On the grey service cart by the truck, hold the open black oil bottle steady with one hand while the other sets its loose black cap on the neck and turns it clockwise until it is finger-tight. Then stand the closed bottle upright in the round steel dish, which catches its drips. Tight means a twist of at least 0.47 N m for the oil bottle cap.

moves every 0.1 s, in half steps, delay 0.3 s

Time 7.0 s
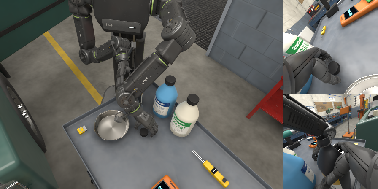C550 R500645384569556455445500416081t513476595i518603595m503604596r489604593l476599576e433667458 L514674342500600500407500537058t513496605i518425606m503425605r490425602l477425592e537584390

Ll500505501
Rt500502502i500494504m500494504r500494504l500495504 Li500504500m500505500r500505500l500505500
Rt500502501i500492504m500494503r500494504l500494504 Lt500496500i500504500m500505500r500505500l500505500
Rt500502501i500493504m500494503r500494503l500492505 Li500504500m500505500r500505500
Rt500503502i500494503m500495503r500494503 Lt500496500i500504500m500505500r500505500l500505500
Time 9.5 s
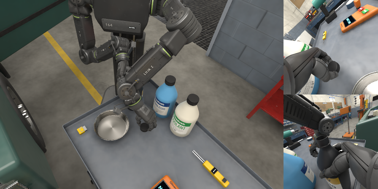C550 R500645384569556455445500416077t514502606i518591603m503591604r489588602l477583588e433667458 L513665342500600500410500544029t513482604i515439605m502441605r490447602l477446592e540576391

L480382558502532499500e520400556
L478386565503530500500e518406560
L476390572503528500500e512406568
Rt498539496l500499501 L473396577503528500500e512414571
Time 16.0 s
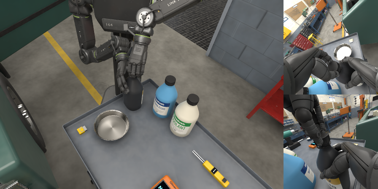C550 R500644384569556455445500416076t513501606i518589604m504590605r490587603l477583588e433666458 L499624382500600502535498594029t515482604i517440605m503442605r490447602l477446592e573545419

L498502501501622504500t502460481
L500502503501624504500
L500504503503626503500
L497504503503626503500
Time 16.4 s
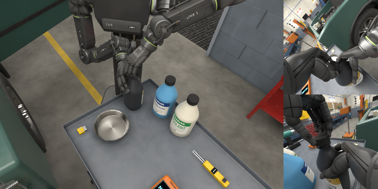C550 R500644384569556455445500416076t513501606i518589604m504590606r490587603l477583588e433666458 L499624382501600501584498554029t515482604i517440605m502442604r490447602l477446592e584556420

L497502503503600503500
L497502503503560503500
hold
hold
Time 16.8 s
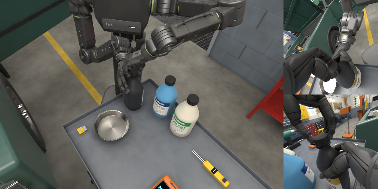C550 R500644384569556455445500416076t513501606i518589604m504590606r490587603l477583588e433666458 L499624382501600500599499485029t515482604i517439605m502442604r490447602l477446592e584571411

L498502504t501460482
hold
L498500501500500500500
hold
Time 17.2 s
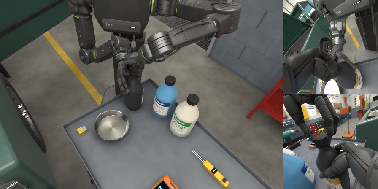C550 R500644384569556455445500416076t514501606i518589604m504590606r490587603l477583588e433666458 L499624382499600501588501452029t514482604i517439605m502442604r490447602l477446592e580574407

hold
hold
L497502503500500497500t501467487i500522493m501511496
L498504504499498496500t500487497i500509498m501504499
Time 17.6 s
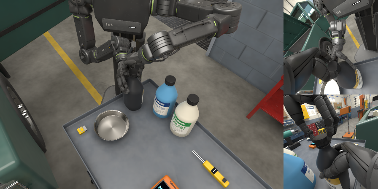C550 R500644384569556455445500416076t514501606i518589604m504590606r490587603l477583588e433666458 L499624382499600501587502451029t513482604i517439605m502442605r490447602l477446592e580574407

L498504504499490496500t500501500i500499500m500499500
L498504504500472497500t500501500i499499500m500499500r500498500l500498500
L500502503500438497500t500501500i499498500m500499500r500497500l500497500
L500502503500404497500t500501500i500498500m500498500r500497500l500497500e538466546
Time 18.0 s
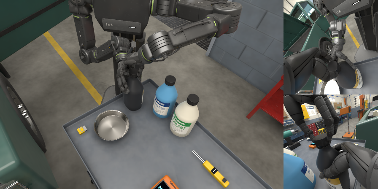C550 R500644383569556455445500416076t514501606i518589604m504590606r490587603l477583588e433666458 L499624382499600500588501452030t513482604i518439606m502441605r490447602l477446592e580574407

Rt499539496r500490502 L500498503499382498500t501505500i500495500m500495500r500494500l500494500
L499496506500374500500t500509500i500490500m500489500r500489500l500486500
L498496507498374501500m501490500r500489500l500485500
L496496508498378501500t500504500i500496500m501495500r500489500e491450520
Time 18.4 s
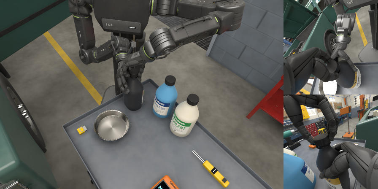C550 R500644383569556455445500416075t514501606i518589604m504590606r490587603l477583588e433666458 L499625382502600500598498480035t513485604i517436606m502439605r490445602l477443592e584572411

L495496507498378501500i501501500e476468496
L496496501497374503500t500499500
L496496498496370501500
L494496499494368499500e398438455
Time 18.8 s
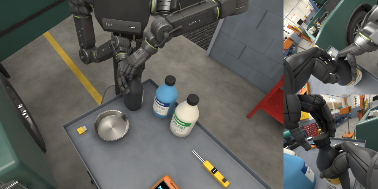C550 R500644384569556455445500416075t514502606i518589604m504590606r490587603l477583588e433666458 L500625383502600501586497551053t513493604i517427606m503429605r490433602l477428592e586561419

L496496501496368498500e364414464
L496496501495370497500e336388490
L497496500495390497500e344398509
L497496500495416497500e373424519
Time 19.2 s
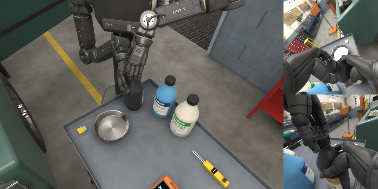C550 R500644384569556455445500416075t514502606i518589604m504590606r490587603l477583588e433666458 L499625383501600503528497596051t513492604i518429606m503429605r490429602l477427592e577555414

Rt498538496r501490502 L499496498497450497500
L500496500
L501498502499492498500
hold
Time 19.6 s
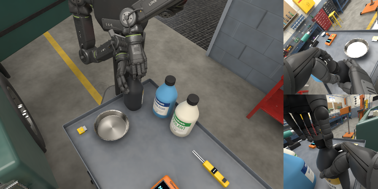C550 R500644384569556455445500416075t514502606i518589604m504590606r490587603l477583588e433666458 L499625383500600501463499593051t513492604i518429606m503429605r490429602l477427592e553539413

hold
hold
Lt500495500i500503499m500504500r500504500l500504500
L497500500i500504499m500505500r500505500l500505500
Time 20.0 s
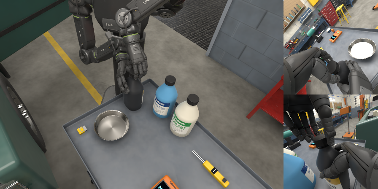C550 R500644384569556455445500416075t514502606i518589604m504590606r490587603l477583588e433667458 L499625382501600500454500589051t513492604i518429606m503429605r490429602l477427592e548537414

Lt500495500i500505500m500505500r500505500
Lt500496500i500505500m500505500r500505500l500504500
Lt500496500i500505500m500505500r500505500l500504500
Lt500496500i500505500m500505500r500505500l500504500
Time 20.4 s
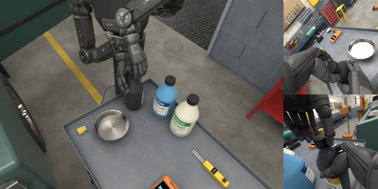C550 R500644384569556455445500416075t514502606i518589604m504590606r490587603l477583588e433667458 L499625383501600500454500589047t513490604i518431605m503431605r490431602l477429592e548537414

Lt500496500i500504500m500499500r500505500l500504500
Rt497538496i499477503 L500498503t500496500i500499500m500499500r500505500l500504500
Lt499500500i499500500m500501500l500505500
L500498503500506500500t501484496i499509498m500506499
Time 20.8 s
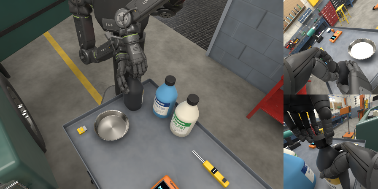C550 R500644384569556455445500416075t514502606i518589604m504590606r490587603l477583588e433667458 L499625382501600500454500589035t513484604i518437605m503437605r490438602l477435592e548537414

L500500500500544500500t503469489i499519495m500511497e538502508
L500500503503588500500t505460481i499524492m500513496e592526508
L500498503503620500500t504462482e646570501
L501498502501632502500t503461481i500525492m501514496r500502500l500502500e669608501
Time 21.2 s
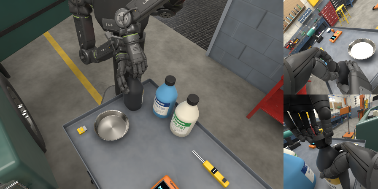C550 R500644384569556455445500416075t514502606i518589604m504590606r490587603l477583588e433667458 L499625382501600500454500589033t513482604i517437605m503437605r490443602l477441592e548537414

L501498502500634503500e659622511
L501498502500634503500
L501500502500634503500
L499498498500632503500e564584512
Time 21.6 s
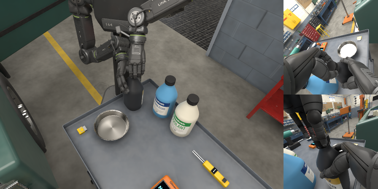C550 R500644384569556455445500416074t513502606i518589604m504590606r490587603l477583588e433666458 L498625383502600502502498600029t514479604i516438605m502438605r490443602l477441592e567546414

L497498500501632504500e544600490
L497498497501628504500
L497496500501596507500
L496496501499554506500
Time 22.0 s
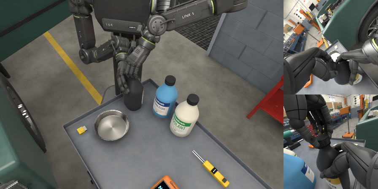C550 R500644384569556455445500416074t513502606i518589604m504590606r490587603l477583588e433666458 L499625383503600501579497561029t514480604i518439605m503438605r490445602l477443592e585561418

hold
Lt498461480
hold
hold
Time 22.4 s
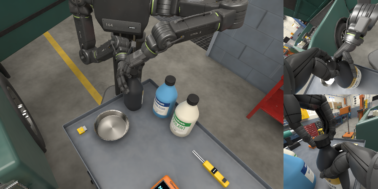C550 R500644383569556455445500417074t513502606i518589604m504590606r490587603l477583588e433667458 L499625382501600500600499507029t517480604i518439605m502440605r490445602l477443592e588573414

L497498500502516499500
L496498498502532499500t496461481
L496498498501542502500
L494498499501546502500
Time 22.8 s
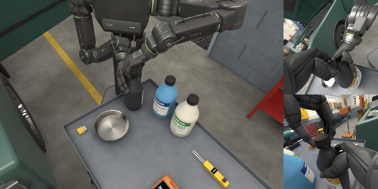C550 R500644383569556454445500417074t513502606i518589604m504590606r490587603l477583588e433667458 L499625382501600500600499505028t518480604i518439605m502440605r490445602l477443592e588574414

Rt495537496i499476504 L496498501500546500500t494461481m502512496
L497498503500548500500e474506475
L497498503500548500500t491461480
L497496503500546500500
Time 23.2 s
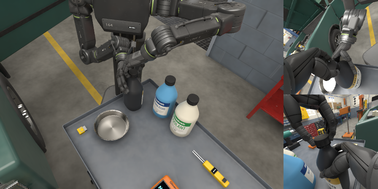C550 R500644383569556454444500417074t514503606i518589604m503590605r490587603l477583588e433667458 L499625382500600500599500486028t519480604i517438605m502440605r490445602l477443592e586576411

L496498501500534500500t489463480
hold
hold
Lm503513495
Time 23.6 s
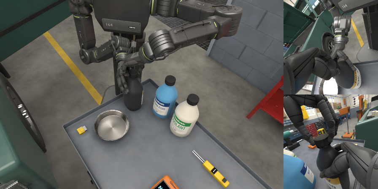C550 R500644383568556454444500417075t514503606i517590604m503590605r489587603l477583588e433666458 L499625382501600500592500461027t521478604i518439605m502440605r490445602l477443592e582577408

Rt493537496m502482501r502489502
hold
hold
L496496501500518500500
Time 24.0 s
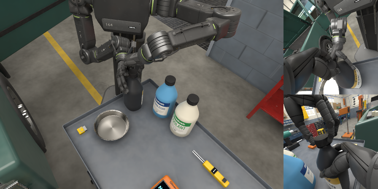C550 R500644383568556454444500417075t514503606i517590604m503590605r489587603l477583588e434666458 L499625382500600500589500454026t522478604i518439605m502440605r490445602l477443592e581578407

L493496498500528500500
L493498498502528499500
Rt492537495i500475504
hold
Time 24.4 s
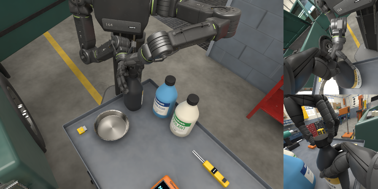C550 R500644383568556454444500417075t514503606i517590604m503591605r490588603l477583588e434666458 L499625382500600500588500453026t522478604i518439605m502440605r490445602l477443592e581578406

hold
hold
hold
R498500501500500500500t490536495 L498500501500500500500
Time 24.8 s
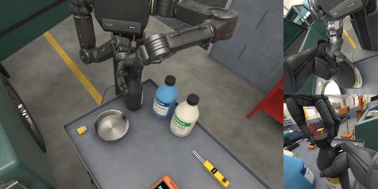C550 R499644383568556453444500417074t515504606i517590604m503591605r490588603l477583588e434666458 L499625381501600501583500444026t524477603i517439605m502440605r490445602l477443592e578579405

hold
hold
hold
hold
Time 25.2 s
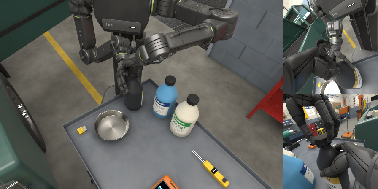C550 R499644383568556454444501417074t514504606i518590604m503591605r490588603l477583588e434666458 L499625382501600501583500444025t523477603i517439605m503439605r490445602l477443592e578579404

hold
R498500501500500500500 L498500501500500500500
Rt490536495m502481501
hold
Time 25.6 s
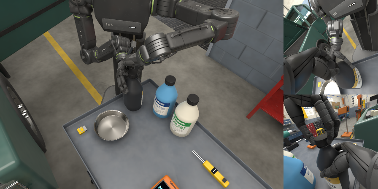C550 R499644383568557453443501418074t514504606i518590604m503591605r490588603l477583588e434666458 L499625382500600501583500445025t522477603i517439605m503439605r490445602l477443592e579579405

hold
R497500503
Rt494525499i500483504m502487501r502492501 L496498501t493473489i500518495m501511497
R501502504496494501500t497507501i500495502m501496501r500498501l500501500 L494498499499494498500t496492498i500505499m501503499
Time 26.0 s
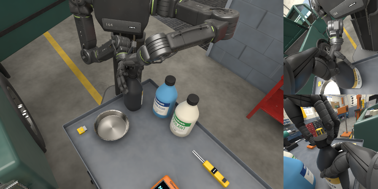C550 R500644383568557453442502419074t513503606i518590604m503591605r490588603l477583588e435666458 L499625382500600501584501446026t521477603i517439605m503438605r490445602l477443592e579579405

R502504506496492501500t500499500i500501500m500501500r500501500 L496498498499482498500t500501500i500499500m500499500r500499500l500499500
R502504506496492501500i500501499m500502499r500502499l500501499 L496498498499468498500t499501500m500498500r500498500l500498500
R502502506t499500500i500502499m500501499r500502499l500502499 L497498500499460498500t498501500i500498500m500498500r500497500l500497500
Rt498499500i500501499m500501499r500502499 L497498503500456500500t498501500i500498500m500498500r500497500l500497500
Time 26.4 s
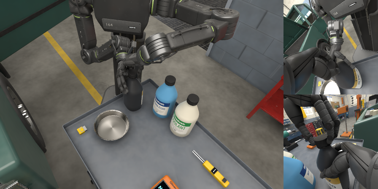C550 R499644383568557453442502419075t513503606i518590604m504591605r490588603l477583588e435666458 L499625382500600501584500446026t522477603i517439605m503438605r490445602l477443592e579579405

R501500504t498494498i499507495m500505496r500506496l500506496 L497498503500460500500t496506500i500494500m500494500r500492500l500492500
Rt498481492i499512491m500511492r500508494l500511492 L497496503500474500500t492510500i500492500m500493500r500489500l500489500e510486512
Rt500473487i499516486m500511492r500510493l499514489 Lt490510500i500495500m500496500
Rt500481491i500510491m500505496r500509494 L497498503500496500500t490508500i500499500
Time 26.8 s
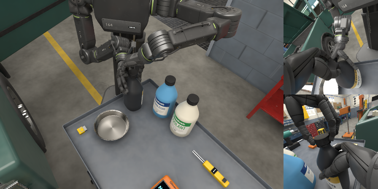C550 R500644383569556454445500417081t514499606i518594602m503594604r489591602l477586587e433666458 L499625381501600501594499465033t523482604i517436605m503436605r490442602l477440592e582578408

Rt500492495i500502498r500505497 Lt496501500i500502500m500501500
Rt504500499i500496504
Rt499501499 Lt501497501i500501500
Rt499500499
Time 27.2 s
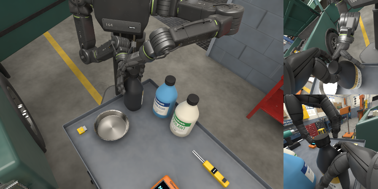C550 R500645384569556454445500416081t513478598i517606593m503604597r489600596l477597579e433667458 L498625381501600501597499476049t515491604i517430605m503430605r490432602l477430592e584576409

hold
R496498501 L497500503
hold
L497500503
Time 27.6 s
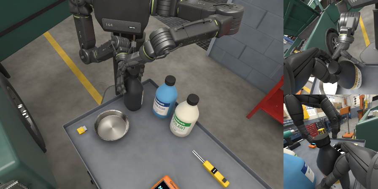C550 R500645384569556454445500416081t513475595i517604595m503604597r489604594l476601575e433667458 L499625381501600501597499477047t512491605i517431605m503431605r490431602l477430592e584576410

hold
hold
Rt500503502i500496503m500496503r500496503l501497503 L500500503500486500500
Rt500504503i500494504m500495504r500495504l501495504 L501498504498472501500
Rt500504503i500494504m500495504r500494504l500495504 L501498504498460501500
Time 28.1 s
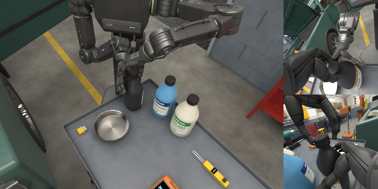C550 R500644383569556454445500416081t513475595i517604595m503604597r489604594l476601575e433667458 L498625381501600501597499477046t512490605i517431605m503431605r490431602l477430592e584576409

Rt500503502i500494504m500494503r500494504l500496504 L502496506498458501500
Ri500494503m500494503r500494503l500495505 L499498506498458501500
Rt500502501i500494504m500494503r500494503l500495504 L499498506498460501500
Rt500503502i501494504m500495503r500494503 L498498504498472501500
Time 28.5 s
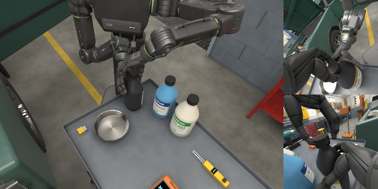C550 R500644383569556454445500416081t513478597i517599598m503600600r489600597l477597579e433667458 L499625381500600501599500486046t512490605i517431605m503431605r490431602l477430592e586576412

Rt500504502i501495503m500495502r500495502l500495503
Rt500504502i500493502m500495501r500495501l500496503
Rt500505503i500499501m500495501r500495500l500495503
Rt500505503r500495500l500496502
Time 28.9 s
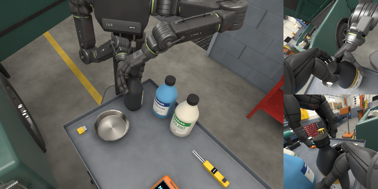C550 R500644384569556454445500416081t513482599i517592603m503593604r489592601l477589585e433667458 L499625382500600500599500513046t512490605i517431605m503431605r490431602l477430592e589574415

Rt500505502i500502499m500499500r500495500
Rt500506502m500499500r499500500l500497502
Rt500507502r500501500l500497502
Rt500506501i500501499l500496502
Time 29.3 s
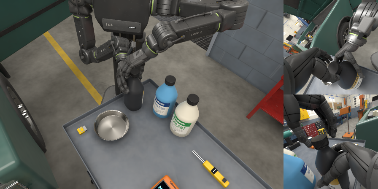C550 R500644383569556454445500416081t512487602i518589604m504588605r490586602l477583589e433667458 L499625382499600500599501515046t512490605i517431605m503431605r490431602l477430592e589574415

Rt500501501r500499500l499505498
Rt500517503i499492502m500492501r500496501
Rt501536502i499482504m500486501r500494501
Rt502546498i499476504m500482501r501491501
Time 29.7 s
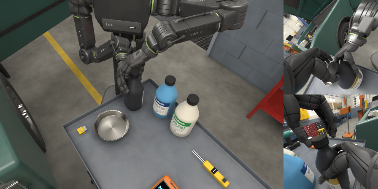C550 R500644383569556454445500416081t512493604i518590603m503589605r489586602l477578590e433667458 L499625382499600499599501514047t512490605i517431605m503431605r490431602l477430592e589574415

Rm501481501r501490501
Rt500541496i499475504m501480501l500499500
Rm501480500
Rt498540495r501490501
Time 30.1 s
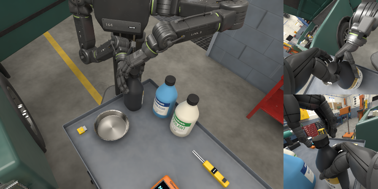C550 R500644383569556454445500417075t514501606i518588604m503589605r489586602l476584588e433667458 L499625382499600499599501514047t512490605i517431605m503431605r490431602l477430592e589574415

hold
Lt500499500i500503500m500503500r500503500l500502500
Rt497539495i500476503r501489502 Lt500497500i500505500m500505500r500505500l500504500
Li500505500m500505500r500505500l500504500
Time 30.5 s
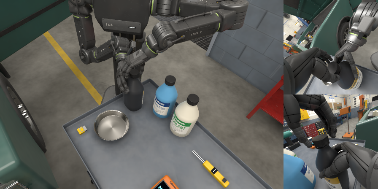C550 R500644383569556454445500417074t515502606i518588604m503589605r489586602l476583588e433666458 L499625382499600499599501514047t512490605i517431605m503431605r490431602l477430592e589574415

Lt500496500i500505500m500505500r500505500l500504500
Rt496539495r501490501 Lt500495500i500505500m500505500r500505500l500504500
Li500506500m500505500r500505500l500504500
Lt500501500i500506500m500506500r500505500l500504500
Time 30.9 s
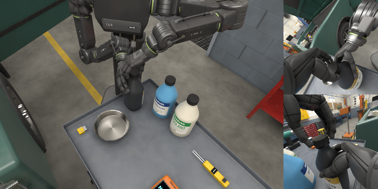C550 R500644383569556454445500417073t515502606i518588605m503588605r489586602l476583588e433666458 L499625382499600500599501514040t513488605i517436605m503435605r490435602l477433592e589574415

Rt495539495i499477503m501480500 Li500501500m500505500r500505500l500504500
Lt500496499i500502499m500501499r500506500l500505500
Lt501478495i500509497m500503498l500507500
Lt503464488i500517495m500507497
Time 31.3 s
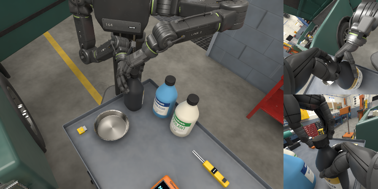C550 R500644383569556454445500416073t514502606i518587605m503588605r489586602l476583588e433666458 L499625382499600500599501514034t513487605i518440606m503441606r490441602l477438592e589574415

Li499517495m500508497
Rt494538495r501489502 L497498503500504500500i499519495m501509497
L497498503502522499500t503465486i498521493m501511496
L497498503500544497500t504461483i499524491m501512495e483508480
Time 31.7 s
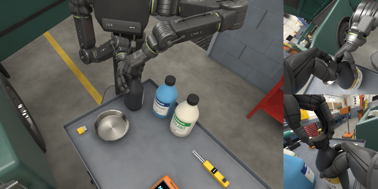C550 R500644383569556454445500417073t514502606i518587605m503588605r489586602l476583588e433666458 L499625382499600500599501514030t513484604i518441605m503442605r490447602l477445592e589574415

L496498501499562498500t504459481i499526490m501513495
L496498501500570500500t502459481
L497498503500572500500t498459481
L498498504500568500500m501510496e465512467
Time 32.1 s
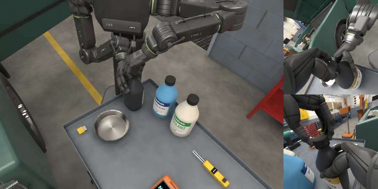C550 R500644384569556454445500417073t513502606i518587605m503588605r489586603l476583588e433666458 L499625382500600500600500504029t515483604i517441606m503442605r490447602l477446592e588575414

L497498505500550500500t491460481
Lt488460481
hold
Rt493539495i500478503m502480500r501490501 Lt486462481m502510496
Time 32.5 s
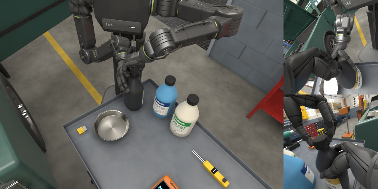C550 R500644384569556454444500417073t513501606i518587605m503588605r489585603l476583588e434666458 L499625382500600499594500465027t526482604i519441606m503445604r490447602l477446592e583578408

Lt485462481
hold
hold
L498498501500492500500t492479494i498514496m501506498
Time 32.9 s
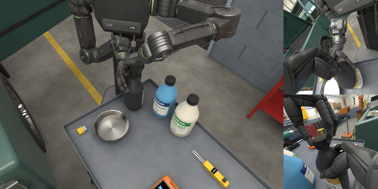C550 R499644384569556454444500417073t513502606i518587605m503588605r489585603l476583588e434667458 L499625382500600500589500455025t526480604i520441606m502444604r490447602l477446592e581578407

L498498501500480500500t501500500i500501500m500501500
L498498501500468500500t501501500i500499500m500499500r500499500l500499500
R500502503 L500498503502460499500t500501500i500498500m500498500r500498500l500498500
L497496503502458499500t499500500i500498500m500497500r500497500l500497500
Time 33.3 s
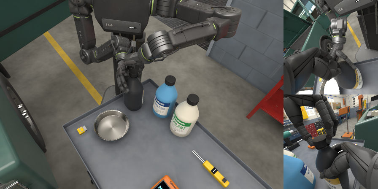C550 R499644383569556454444500417073t513502606i518587605m503588605r489585603l476583588e434667458 L499625382500600500590500456026t525480604i520441606m502443605r490447602l477446592e582578407

L498488504500460500500t499501500i500497500m500497500r500496500l500496500
L501468502499470508500t494506500i499493500m500492500r500487500l500488500e524486527
R498502501498498501500 L507444502501482517500t491512500i498488500m501487501r500487500l499483500e528490531
R497494500498488501500 L516416500500488528500t488517499i498485499m501483500r500483500l500484499e539500541
